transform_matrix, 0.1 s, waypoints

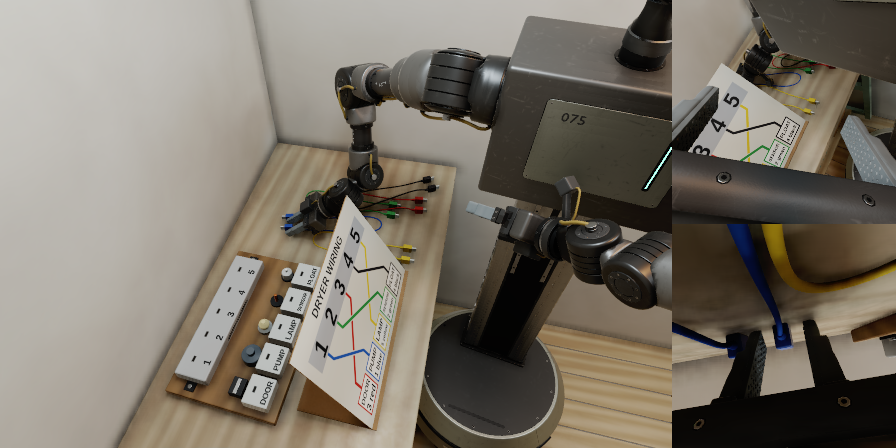R 88 -664 15, 31 -74 -60, 92 39 0, 34. L 188 -128 388, -52 -69 -50, -40 72 -57, 110. Base. Camera 807 -136 1058, -57 -30 -77, -40 91 -6
right matrix: -0.234 0.921 0.312 0.088 0.552 0.390 -0.737 -0.664 -0.800 0.000 -0.600 0.015; gripper: 0.034
left matrix: -0.751 -0.400 -0.525 0.188 0.099 0.718 -0.689 -0.128 0.653 -0.570 -0.499 0.388; gripper: 0.110
base: 0.000 0.000 0.000

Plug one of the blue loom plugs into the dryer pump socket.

right matrix: -0.235 0.921 0.312 0.088 0.552 0.390 -0.737 -0.665 -0.800 -0.001 -0.600 0.016; gripper: 0.000
left matrix: -0.751 -0.400 -0.525 0.189 0.099 0.718 -0.689 -0.128 0.653 -0.570 -0.499 0.387
base: 0.000 0.000 0.001
